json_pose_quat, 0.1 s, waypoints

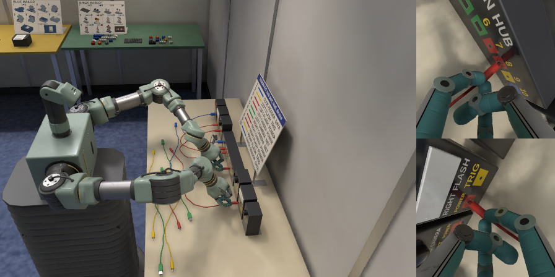R 660 -96 51, 56 -2 -83, -83 3 -56, 13, tips 0 29 101, 8 2 144, -7 3 144. L 662 124 53, 56 -1 -83, 83 -1 56, 15, tips 0 -29 103, 7 -5 144, -7 -5 145. Base. Camera 402 -1050 1127, 13 79 -60, 99 -13 4
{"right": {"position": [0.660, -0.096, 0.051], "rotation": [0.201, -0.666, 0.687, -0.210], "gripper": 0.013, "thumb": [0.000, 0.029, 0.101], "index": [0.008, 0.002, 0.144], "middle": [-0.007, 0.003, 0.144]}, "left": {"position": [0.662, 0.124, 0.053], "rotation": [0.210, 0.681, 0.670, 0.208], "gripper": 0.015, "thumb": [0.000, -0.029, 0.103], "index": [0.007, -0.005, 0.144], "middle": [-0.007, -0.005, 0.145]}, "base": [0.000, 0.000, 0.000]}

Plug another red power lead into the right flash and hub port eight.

{"right": {"position": [0.666, -0.096, 0.053], "gripper": 0.000, "thumb": [0.000, 0.029, 0.102], "index": [-0.002, 0.001, 0.140], "middle": [0.003, 0.000, 0.138]}, "left": {"position": [0.668, 0.125, 0.054], "rotation": [0.208, 0.681, 0.671, 0.207], "gripper": 0.000, "thumb": [0.000, -0.028, 0.101], "index": [-0.003, -0.001, 0.138], "middle": [0.002, -0.003, 0.140]}, "base": [0.000, -0.001, 0.000]}
